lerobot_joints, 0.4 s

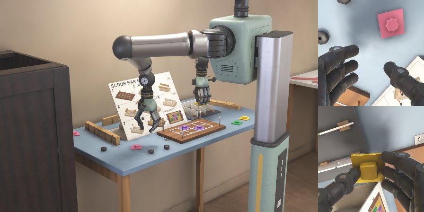R joints 90 60 -111 125 -72 -13 0, 394 -286 949, 2 -1 -100, -89 46 -2, 28, tips 0 -24 145, 23 22 146, 0 22 147, -23 22 147. L joints 91 43 -114 118 -68 -11 -4, 419 199 932, 0 0 -100, 98 22 0, 35, tips 0 27 145, 23 -25 146, 0 -26 147, -23 -25 146. Torso joints 846. Base. Camera -744 1868 1638, 53 -80 -28, -84 -55 -1
{"right_j1.pos": 89.6, "right_j2.pos": 60.3, "right_j3.pos": -110.8, "right_j4.pos": 125.0, "right_j5.pos": -72.4, "right_j6.pos": -13.3, "right_j7.pos": 0.0, "right_grip.pos": 22, "right_thumb_x.pos": 0.0, "right_thumb_y.pos": -24.2, "right_thumb_z.pos": 144.7, "right_index_x.pos": 23.0, "right_index_y.pos": 21.9, "right_index_z.pos": 146.5, "right_middle_x.pos": 0.0, "right_middle_y.pos": 21.8, "right_middle_z.pos": 146.7, "right_ring_x.pos": -23.0, "right_ring_y.pos": 21.7, "right_ring_z.pos": 146.7, "left_j1.pos": 90.6, "left_j2.pos": 42.8, "left_j3.pos": -114.5, "left_j4.pos": 118.5, "left_j5.pos": -68.3, "left_j6.pos": -11.1, "left_j7.pos": -3.7, "left_grip.pos": 28, "left_thumb_x.pos": 0.0, "left_thumb_y.pos": 27.4, "left_thumb_z.pos": 145.4, "left_index_x.pos": 23.0, "left_index_y.pos": -25.2, "left_index_z.pos": 146.4, "left_middle_x.pos": 0.0, "left_middle_y.pos": -25.8, "left_middle_z.pos": 146.5, "left_ring_x.pos": -23.0, "left_ring_y.pos": -25.2, "left_ring_z.pos": 146.5, "t1.pos": 845.8, "forward.pos": 0.0, "left.pos": 0.0, "turn_left.pos": 0.0}

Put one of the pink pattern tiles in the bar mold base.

{"right_j1.pos": 88.7, "right_j2.pos": 44.2, "right_j3.pos": -115.2, "right_j4.pos": 136.4, "right_j5.pos": -72.0, "right_j6.pos": -20.0, "right_j7.pos": 17.2, "right_grip.pos": 11, "right_thumb_x.pos": 0.0, "right_thumb_y.pos": 8.1, "right_thumb_z.pos": 129.0, "right_index_x.pos": 23.0, "right_index_y.pos": 5.5, "right_index_z.pos": 140.8, "right_middle_x.pos": 0.0, "right_middle_y.pos": 5.0, "right_middle_z.pos": 140.8, "right_ring_x.pos": -23.0, "right_ring_y.pos": 5.3, "right_ring_z.pos": 140.9, "left_j1.pos": 87.5, "left_j2.pos": 49.6, "left_j3.pos": -113.6, "left_j4.pos": 112.4, "left_j5.pos": -66.8, "left_j6.pos": -11.4, "left_j7.pos": -0.6, "left_grip.pos": 28, "left_thumb_x.pos": 0.0, "left_thumb_y.pos": 27.0, "left_thumb_z.pos": 145.3, "left_index_x.pos": 23.0, "left_index_y.pos": -25.9, "left_index_z.pos": 146.7, "left_middle_x.pos": 0.0, "left_middle_y.pos": -25.9, "left_middle_z.pos": 146.4, "left_ring_x.pos": -23.0, "left_ring_y.pos": -25.8, "left_ring_z.pos": 146.8, "t1.pos": 844.7, "forward.pos": 0.0, "left.pos": 0.1, "turn_left.pos": 0.0}
